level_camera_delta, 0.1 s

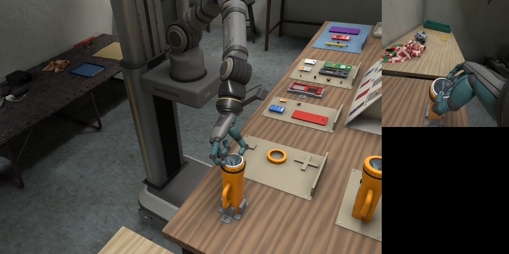R 57 508 550, 31 85 -43, -81 0 -58, 27, tips 14 13 91, 14 66 92, 5 38 53. Camera 1460, -5 59 81, 100 8 0

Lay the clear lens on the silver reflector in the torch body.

R500500500500500500501t500499500i500502500m500500500
